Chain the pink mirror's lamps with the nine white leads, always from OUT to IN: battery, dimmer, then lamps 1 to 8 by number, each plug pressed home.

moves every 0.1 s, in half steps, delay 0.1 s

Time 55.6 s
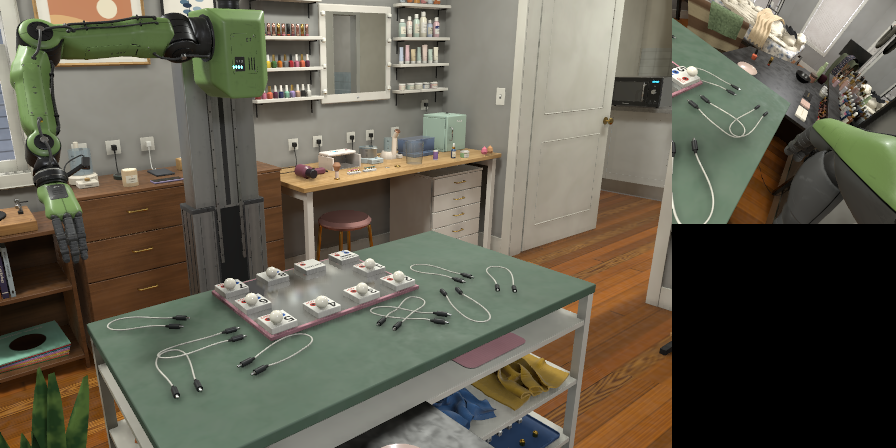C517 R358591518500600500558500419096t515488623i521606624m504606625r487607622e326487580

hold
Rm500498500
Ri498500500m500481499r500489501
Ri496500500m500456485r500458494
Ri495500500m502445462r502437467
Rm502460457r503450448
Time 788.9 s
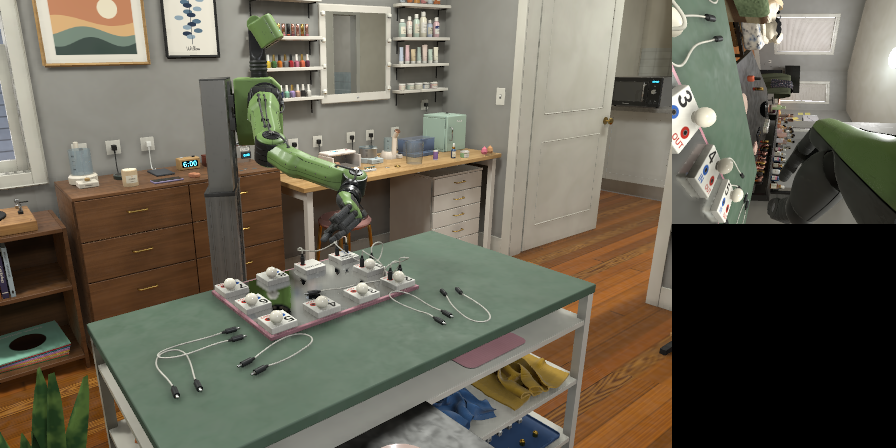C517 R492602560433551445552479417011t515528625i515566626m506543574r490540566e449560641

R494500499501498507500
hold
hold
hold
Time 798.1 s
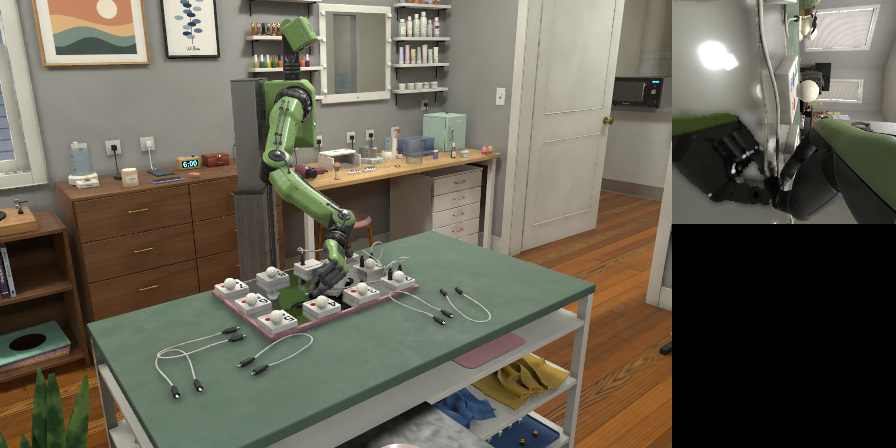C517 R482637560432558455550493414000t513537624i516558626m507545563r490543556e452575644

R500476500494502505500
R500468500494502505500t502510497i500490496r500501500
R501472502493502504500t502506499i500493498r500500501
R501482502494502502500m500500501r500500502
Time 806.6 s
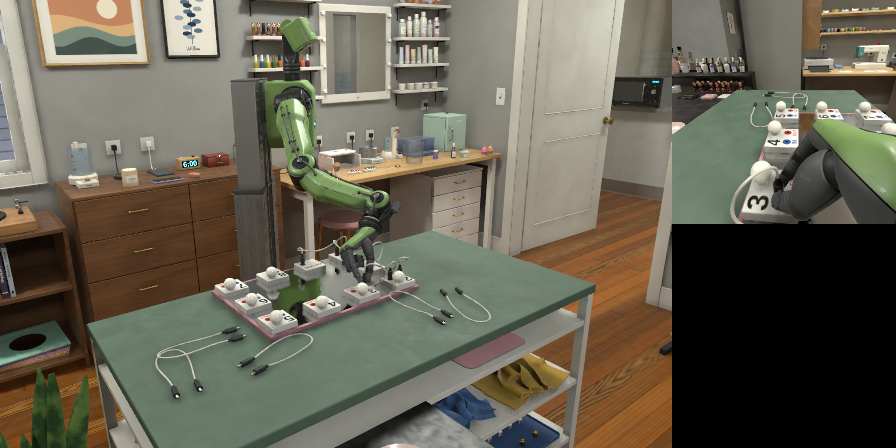C517 R513629561518581444410491458000t514536624i516557626m507545563r490543556e473580647

R500510500
R500510500t502518494i503483493r500500499
R498510501
hold
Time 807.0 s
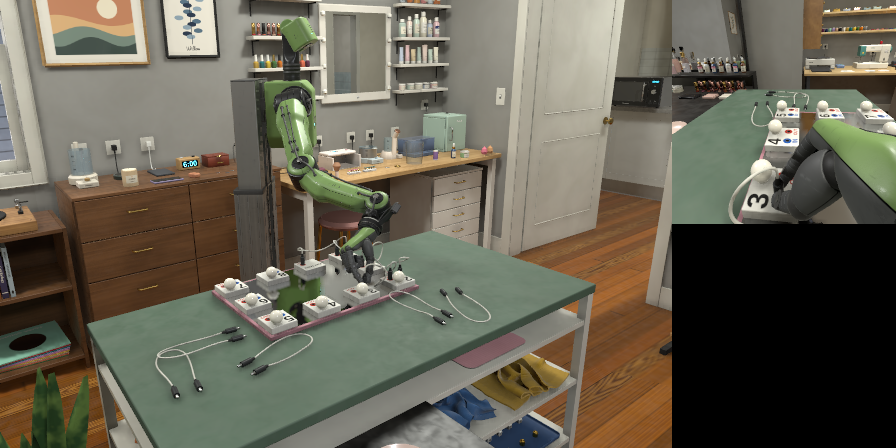C517 R513630561519581444410491457000t514536624i516557626m507545563r490543556e473580647

hold
hold
R499510498501498502500
R499512498
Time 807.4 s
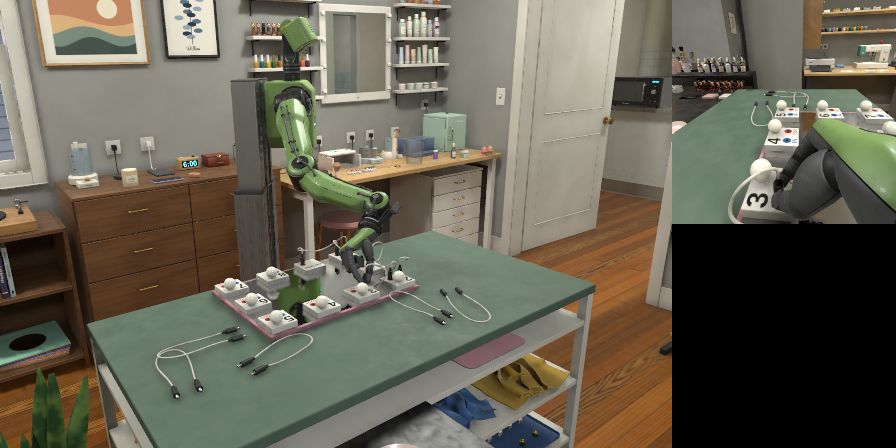C517 R513630561519581444410491457000t514536624i516557626m507545563r490543555e473580647

hold
hold
R499508498
R499504498t501514495i502487495
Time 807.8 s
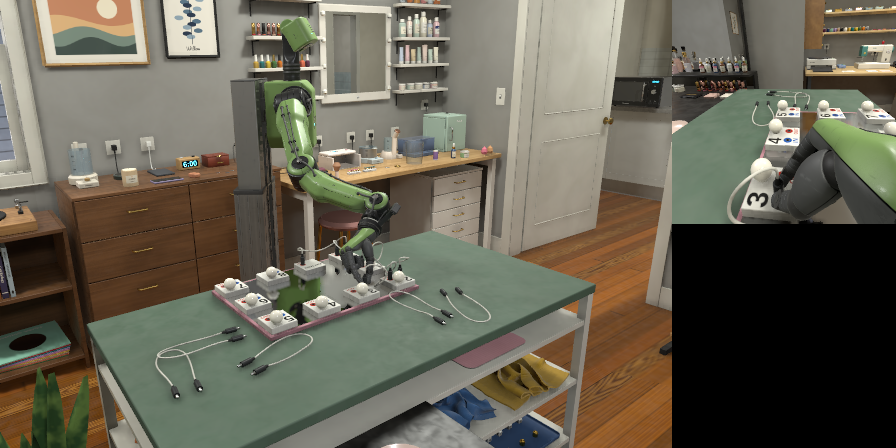C517 R513630561519581444411491456000t514536624i516557626m507545563r490543555e473580647

R499504498500502500500t500505499i501496499
Rt500499500i500501500
Rt500498500i500502500
Rt500497500i499503500
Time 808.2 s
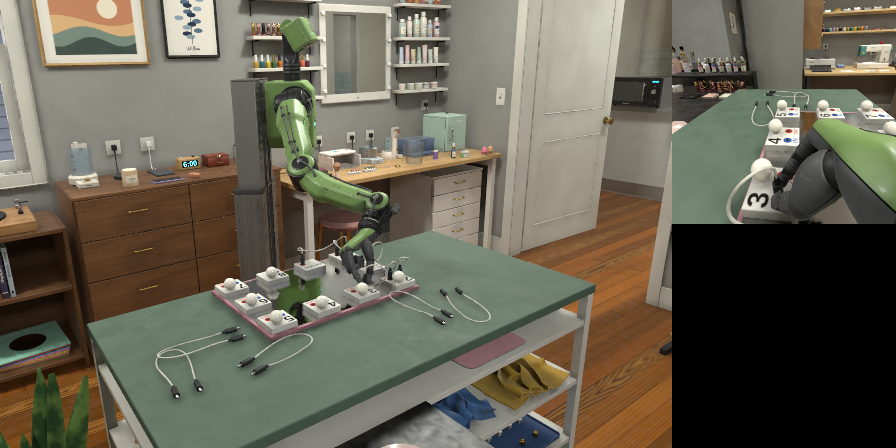C517 R513631561519581444410491457002t514535625i516558626m507545563r490543555e473580647

Rt500496500i499504500
Rt500495500i499505500m500498503r500498504
R500498500t501497500m500499507r500499505
Rm500500506r500500506
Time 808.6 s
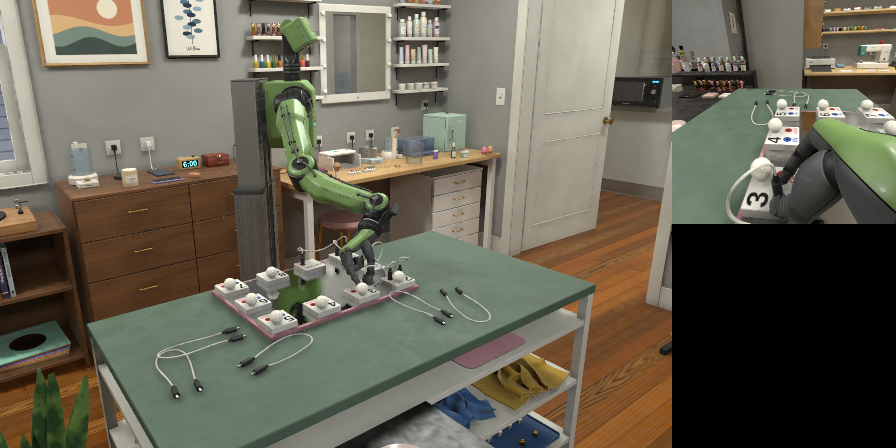C517 R513631561519581444410491457008t514530625i515563626m507543565r490542558e473580647

Rm500500503r500499506
R500498500m500500502
R502492499m500500502r500499503
R502486499500502500500
